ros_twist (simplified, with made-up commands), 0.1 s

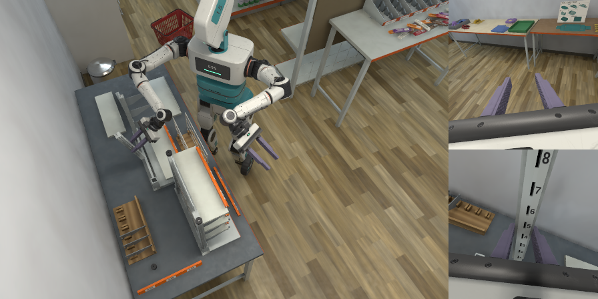R 655 -231 321, 58 -54 -62, -53 -82 22, 37. L 589 483 553, 21 86 -47, 97 -24 0, 54. Base. Camera 1287 592 1709, -49 -23 -84, -41 91 -1

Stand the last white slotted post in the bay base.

right_twist: {linear: {x: 0.049, y: 0.210, z: -0.036}, angular: {x: 0.14, y: -0.59, z: -0.24}}
right_gripper: {position: 0.000}
left_twist: {linear: {x: 0.000, y: 0.000, z: 0.000}, angular: {x: 0.00, y: 0.00, z: 0.00}}
left_gripper: {position: 0.054}
cmd_vel: {linear: {x: 0.000, y: 0.000}, angular: {z: 0.00}}
